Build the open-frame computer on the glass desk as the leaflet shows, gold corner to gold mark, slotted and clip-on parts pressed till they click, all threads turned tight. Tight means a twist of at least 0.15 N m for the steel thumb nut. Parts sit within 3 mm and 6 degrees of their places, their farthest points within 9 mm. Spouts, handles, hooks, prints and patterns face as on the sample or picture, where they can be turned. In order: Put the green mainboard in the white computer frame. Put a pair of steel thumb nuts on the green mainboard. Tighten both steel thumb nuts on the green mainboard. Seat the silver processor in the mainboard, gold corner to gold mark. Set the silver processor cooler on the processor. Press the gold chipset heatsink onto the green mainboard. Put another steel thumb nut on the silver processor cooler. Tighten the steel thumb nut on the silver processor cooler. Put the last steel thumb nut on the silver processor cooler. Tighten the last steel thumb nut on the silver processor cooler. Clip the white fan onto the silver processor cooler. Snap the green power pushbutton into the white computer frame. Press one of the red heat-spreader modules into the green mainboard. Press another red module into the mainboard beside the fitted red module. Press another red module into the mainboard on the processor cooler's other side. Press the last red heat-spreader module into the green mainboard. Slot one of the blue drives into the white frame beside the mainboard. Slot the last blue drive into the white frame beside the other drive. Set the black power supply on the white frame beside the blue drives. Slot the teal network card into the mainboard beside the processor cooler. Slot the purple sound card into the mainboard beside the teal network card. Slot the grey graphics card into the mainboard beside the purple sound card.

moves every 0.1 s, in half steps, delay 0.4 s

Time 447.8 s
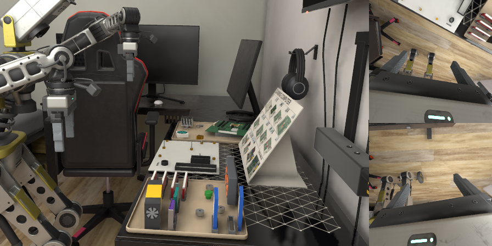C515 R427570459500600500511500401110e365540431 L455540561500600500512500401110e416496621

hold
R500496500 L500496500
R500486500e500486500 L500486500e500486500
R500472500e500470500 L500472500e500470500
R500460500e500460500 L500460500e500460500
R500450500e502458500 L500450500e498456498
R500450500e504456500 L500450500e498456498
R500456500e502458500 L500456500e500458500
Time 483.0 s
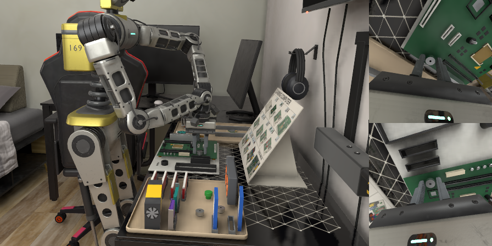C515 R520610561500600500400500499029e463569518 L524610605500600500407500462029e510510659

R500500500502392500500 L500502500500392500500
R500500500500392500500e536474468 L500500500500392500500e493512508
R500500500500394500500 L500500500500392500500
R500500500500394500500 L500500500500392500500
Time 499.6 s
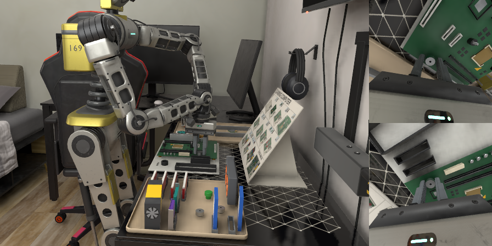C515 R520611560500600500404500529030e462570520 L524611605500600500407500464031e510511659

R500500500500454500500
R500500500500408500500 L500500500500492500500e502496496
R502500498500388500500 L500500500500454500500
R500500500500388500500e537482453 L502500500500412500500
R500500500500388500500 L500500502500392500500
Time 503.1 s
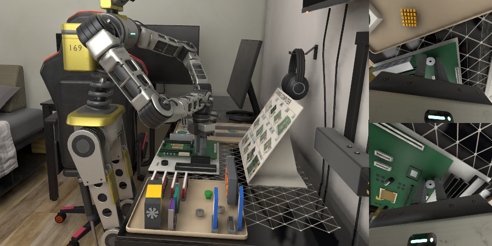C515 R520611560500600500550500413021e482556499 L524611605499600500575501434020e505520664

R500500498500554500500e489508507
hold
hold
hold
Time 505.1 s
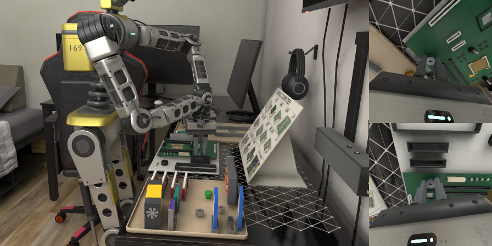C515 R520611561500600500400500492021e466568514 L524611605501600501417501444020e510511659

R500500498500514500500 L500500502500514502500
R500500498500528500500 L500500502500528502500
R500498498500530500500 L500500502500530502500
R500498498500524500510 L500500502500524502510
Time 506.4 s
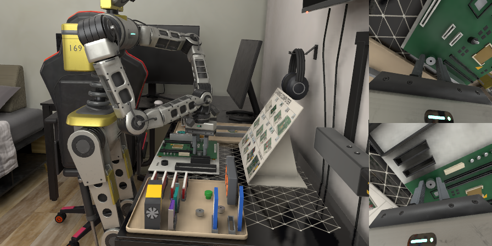C515 R520611560500600500405500531029e462570520 L524611605500600500407500464029e510510659

R500500500500390500500 L500500500500412500500
R500500502500388500500e539478459 L500500500500392498500e493512510
R500500502500388502500 L500500500500388498500
R500500498500388502500 L500500498500388500500
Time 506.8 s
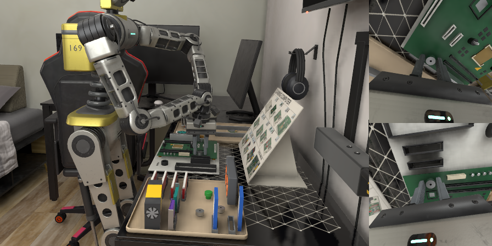C515 R520611560500600500401500487029e465569516 L524611605500600500409500458029e510510659

R500500500500388500500 L500500500500388500500
R500500500500388500500 L500500500500388500500
R500500500500388500500 L500500500500388500500e491514509
R500500500502388500500 L500500500500388500500
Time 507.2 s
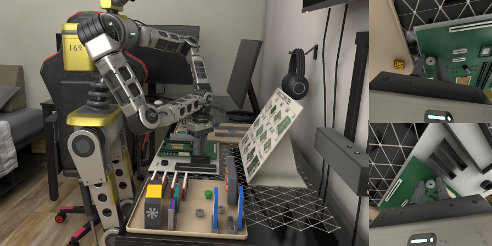C515 R520611561500600500443500418029e472564507 L524611605500600500466500406029e508513661

R500500502500388502500 L500500500500388500500
R500498500500388500500 L500500500500388500500
R502498500500396500471 L500500500500388500500
R500500500500434500500e519478489 L500500498500388498500e492514505
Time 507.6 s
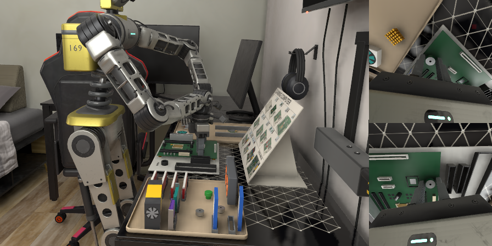C515 R520611560501600500523499403029e479559501 L524611605500600501546501411029e506517663

L500500498500396498500
L500500500500434500500
L500500500500474500500
hold
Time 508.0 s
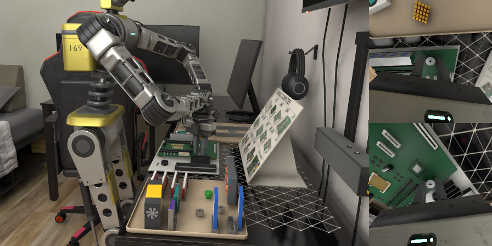C515 R520611560500600500584500446021e485554498 L524611605500600500597500474029e504521665

L500500500500502500471
hold
hold
hold
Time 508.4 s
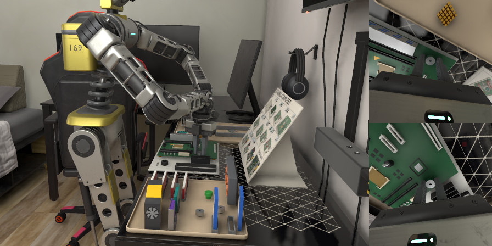C515 R520611560500600500586500449021e486552497 L524611605500600500599500515029e503523665

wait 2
L500500500500536500500
R500500502500506500500 L500500500500574500500
R500500502500536500500 L500500500500590500500
R500500502500570500500 L500500500500590500500
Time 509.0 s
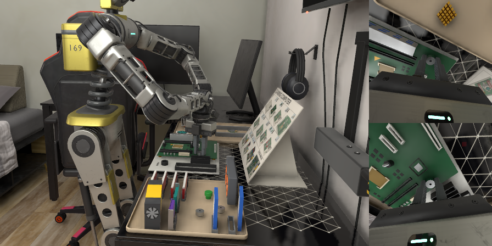C515 R520611560500600500586500449021e486552497 L524611605500600500599500514021e503523665

R500500502500588500500 L500500500500592500500e513480491
R500500502500592500500 L500500500500592500500
R500500500500592500500 L500500500500594500500
R500500500500592500500 L500500500500588500500
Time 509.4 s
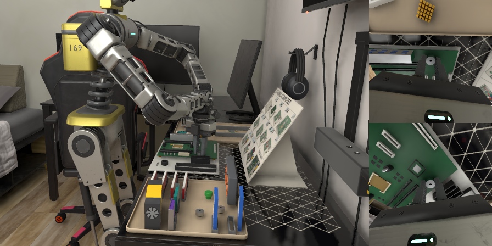C515 R520611560500600500576499435021e485553497 L524611605500600500593500464021e504521665

R500500500500592500500 L502500500500558500500
R500500500500586500500
R500500500500556500500 L502500500500510500500
hold
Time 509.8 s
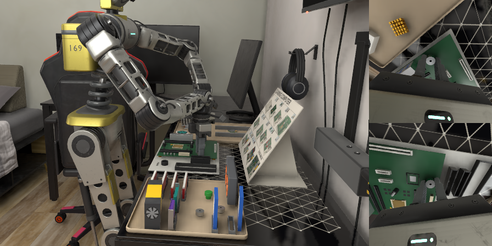C515 R520611561500600500519500402021e480558500 L524611605500600500552500415021e506518663

hold
hold
R500500500500504500510 L502500500500504500510
Re504496496
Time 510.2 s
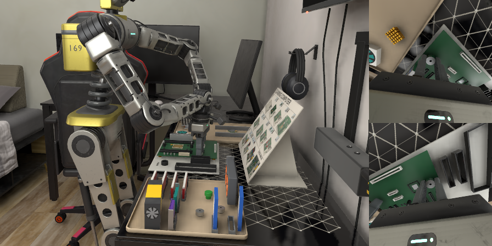C515 R520611561500600500472500404021e475562504 L524611605500600500538500408021e506517663

R500500500500502500500
hold
hold
hold
hold
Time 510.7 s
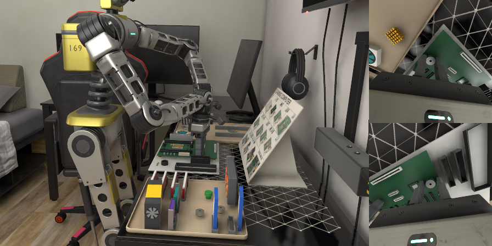C515 R520611561500600500470500405031e476562504 L524611605500600500537500407021e506517663

hold
R500492500 L498492500
R500480500 L498478500
R503462492500498500500 L502462504500494500500
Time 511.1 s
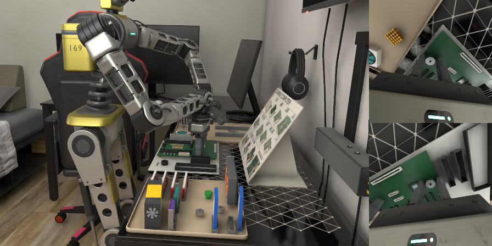C515 R520611561500600500470500405031e476562504 L524611605500600500536500407031e506517663

R503446480500494500500 L507450509500482500500
R505446454502488498505 L513456517500458500510
R507458422502480496500 L520474529500432500500
R511472397502472496500 L525492538500412500500
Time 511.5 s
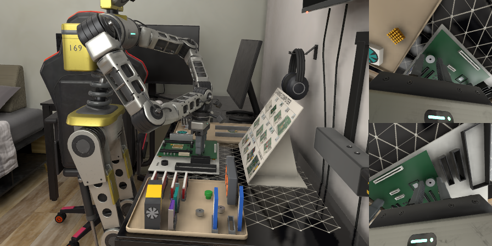C515 R520608560500600500470500405031e476561504 L524608605500600500536500407031e506516663

R514480385502470496500 L531502542500402500500e484502521
R514484381502470494500 L533506542500400500500e487502517
R512484381502468494500 L533508544500398500500e485502519
R512484381502468494500 L531508544500398500500
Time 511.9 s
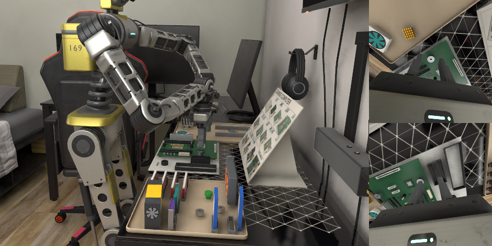C515 R522598548502600501481501402036e477559495 L528600610500600500568500427041e504512668

R515484379500468494500 L531506544500398500500
R515484379500468494500 L531506542500398500500
R513484379500468494500 L531506544500398500500
R512484381500470494500 L531508544500398500500
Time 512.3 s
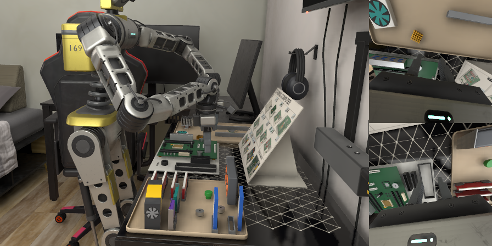C515 R525594522506600504505504400036e470552474 L534601619500600500600500494041e501513673

R514484381499470492500 L531508542500398500500
R515484379499468492500 L533506542500398500500e498502502
R513484379498468494500 L531506544502398500500
R512492393498472494500 L533506544502398500500
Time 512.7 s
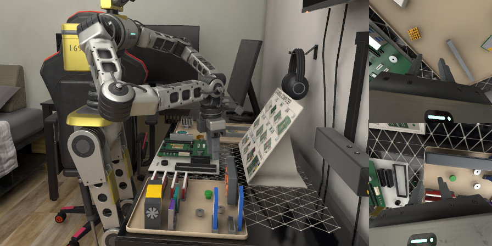C515 R528590496509599507528504404036e461541458 L541603629499600500577501564041e498515675

R510508412498476494500 L531508544500398500500
R506532440500484496500 L531506544500398500500
R504556470500492498500 L531506542500398500500
R503572492 L531506542502398500500
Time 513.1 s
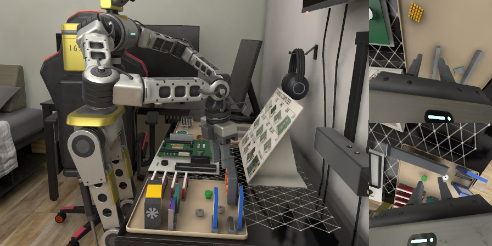C515 R531587470513599509549501413036e454531450 L548604638500600500511500599041e497516676

R500574500 L533506544502398500500
R498562500 L531506544500398500500e511504487
R498544500 L531506542500398498500
R500526500 L533506542500400498500
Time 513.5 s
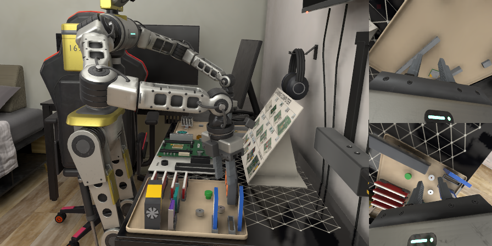C515 R532595460514598511558501418036e453530449 L555606648500600499439500579041e496518676

L529508540500404500500
L524506536500420500500
L516504525500444500500
L511500513500468500500
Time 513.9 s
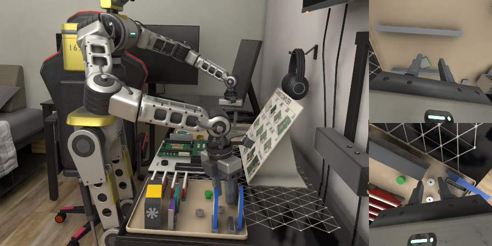C515 R532607459514598510558500418036e454536452 L561607657500600500401500515041e498519673

L506500504
L502500502502498500500
hold
hold
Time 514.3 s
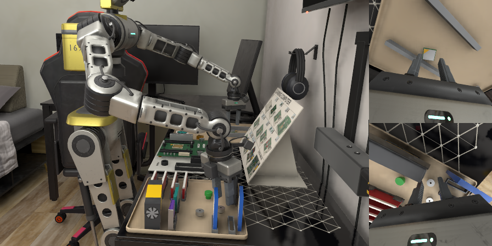C515 R532608460514598510558500418036e454536453 L566608664500600499407500463041e501522669

L500508500
L500520502
L500532502
L500538502
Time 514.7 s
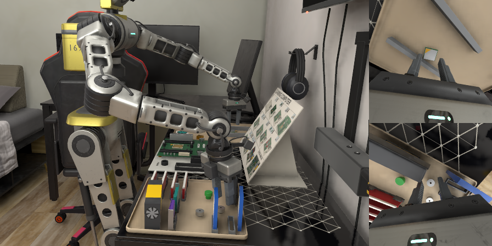C515 R532608460514598510558500418036e454536453 L566608664500600500408500461041e501522668

L498532500
L500518500
L502508500
L500502500
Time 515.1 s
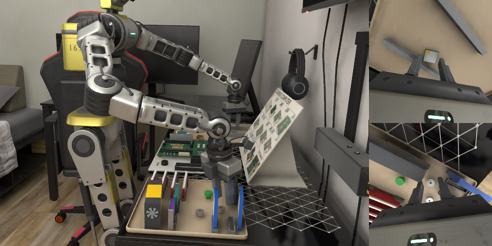C515 R532608459514598510558500418036e454536453 L566613665500600500408500461041e502524666

hold
L500500500500500500460
hold
hold
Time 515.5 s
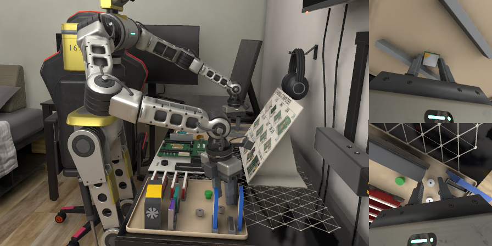C515 R532608459514598510558500418036e454536453 L566617665500600500408500461041e503527662

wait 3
L500490500
L498476500500502500500
L494456494500510500500
L489446481500524500500
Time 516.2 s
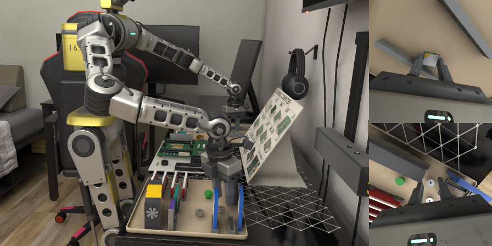C515 R532608459514598510558500418036e454536453 L566616665500600500408500461035e503527663

L477454460500550500500
L464472439500576500500
L457486427500592502500
L453492421500600502500
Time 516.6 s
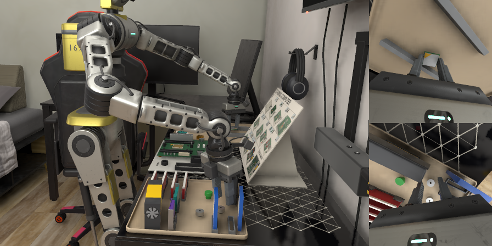C515 R532608460514598510558500418036e454536453 L566612664500600500407500464035e501524667

L452494418500602502500e500484506
L451494420498604500500
L454494419498604500500
L452496418500602500500
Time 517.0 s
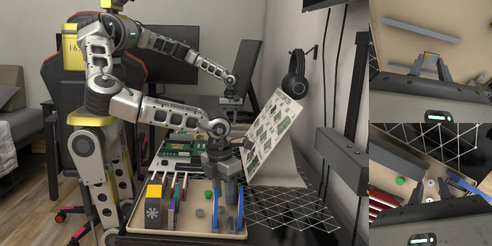C515 R532608460514598510558500418036e454536453 L559604652500600500401500514035e498518674

L445494420500602500500
L437494421500604502500
L425494423500604502500e513492487
L417494424500602500500e515494483
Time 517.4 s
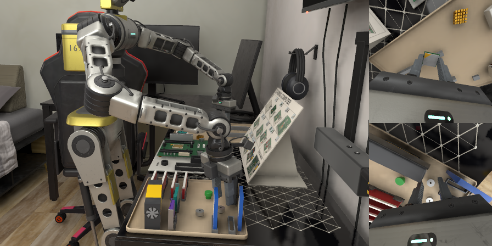C515 R532608460514598510558500418036e454536453 L549603635500600500439500579035e498516675

L415494424498602500500e518498477
L413496424500602502500e524500468
L415494424500602502500e529500458
L415494424500602500500e532504446
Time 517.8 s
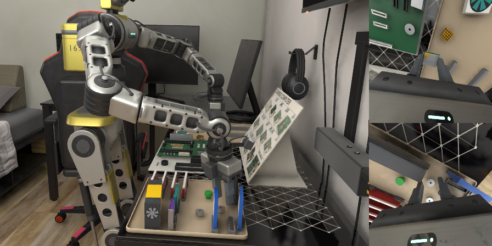C515 R532608459514598510558500418036e454536453 L535602618500600500512500599035e500515672

L417496426500600500500e535502436
L421504432500592502500
L440520448500570502500
L460534465498546500500
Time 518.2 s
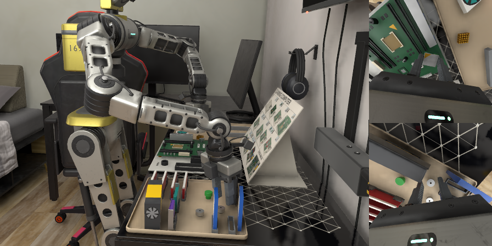C515 R532608460514598510558500418036e454536453 L517601601500600500578500563035e505515665

L481536485498524500500
L494530496
L500518500
hold
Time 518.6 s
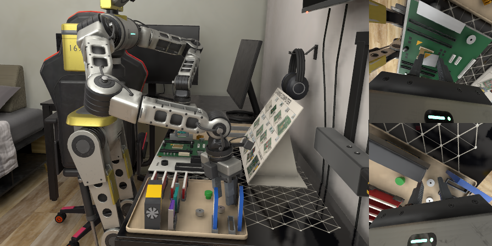C515 R532608459514598510557500418036e454536453 L501602587500600501600500501035e512517651

hold
hold
L500504502
L500510502500498500500
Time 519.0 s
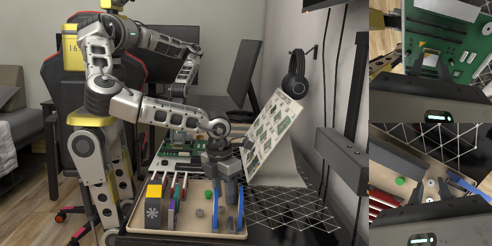C515 R532608460514598510558500418036e454536453 L499608585500600500600500491035e512521648

L500514502
L502514500502498500500
L502510500
L500506500
L500504500
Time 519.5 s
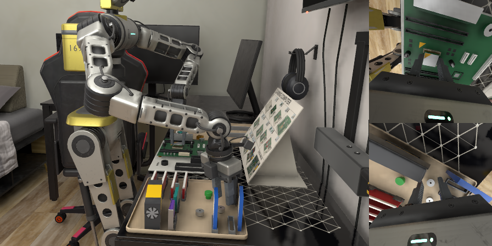C515 R532608459514598510557500418036e454536453 L498610585500600500600500492035e512522648

hold
hold
L500502500500500500510
hold
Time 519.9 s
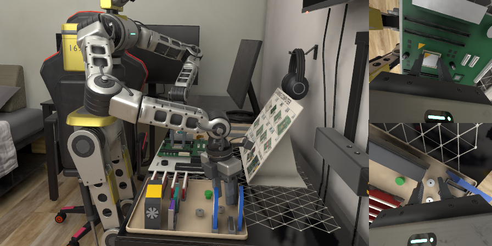C515 R532608460514598510558500418036e454536453 L499612585500600501600500492035e511523647

hold
hold
L500492500
L500480500
L501464508
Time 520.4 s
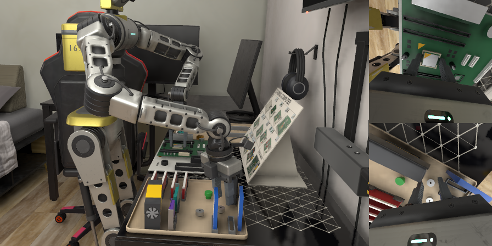C515 R532608459514598510557500418036e454536453 L499612585500600500600500492045e511523647

L502450524
L506454551500500500527e492452556
L510470583
L513486605
L512494617500502502500
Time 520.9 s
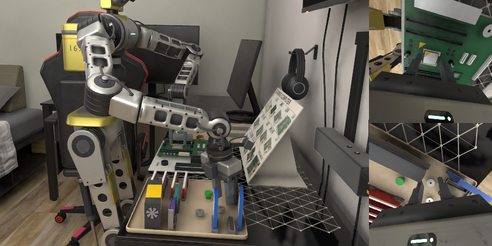C515 R532608459514598510558500418036e454536453 L499608586500600501600500492045e512521649

L512496619e418478609
L514496619e403486603
L514496619500500500500e391490593
L514496621
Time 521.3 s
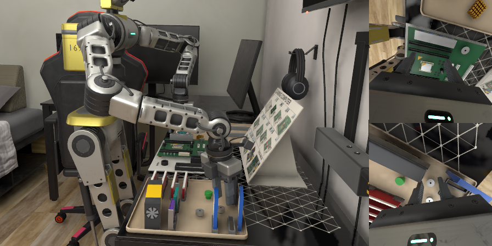C515 R532608459514598510557500418036e454536453 L501601602500600500600500492072e506512665

L514496621
L514496621
L516496621500502500500
L516496621
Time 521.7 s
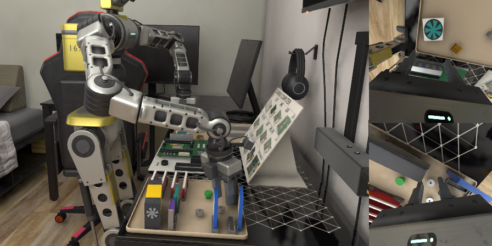C515 R532608460514598510558500418036e454536453 L503600627499600500600501491072e486508687

L514496617
L512496613502502498500
L511496595
L507498567
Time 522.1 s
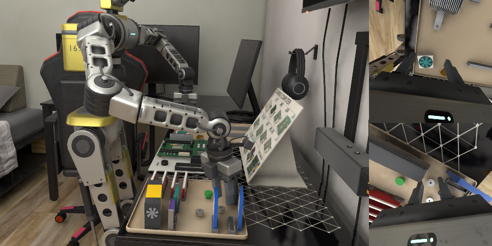C515 R532608459514598510558500418036e454536453 L506599654499600500600501491072e464504697

L505498536
hold
L500500502
hold
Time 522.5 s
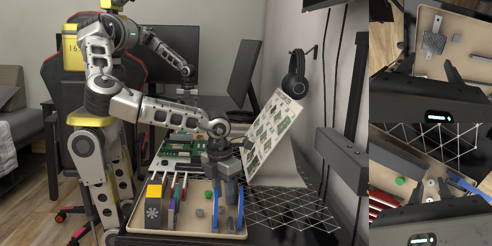C515 R532608459514598510558500418036e454536453 L508598678500600500600500490072e452503700

hold
L500506500
L500516502
L502530502
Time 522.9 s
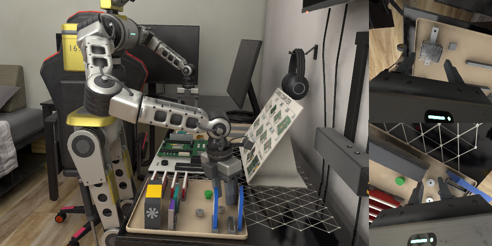C515 R532608459514598510558500418036e454536453 L509597682500600500600500490072e451503700

L500542502
L500542502
L500536502
L500524500
L500512498
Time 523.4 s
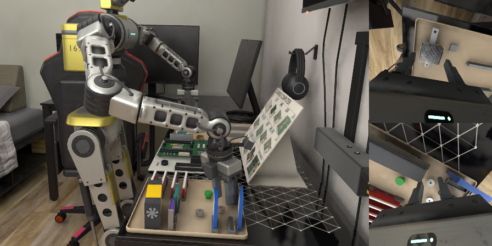C515 R532608459514598510558500418036e454536453 L509601683500600500600500490072e454503700

L500504500
hold
hold
L500500500500500502460
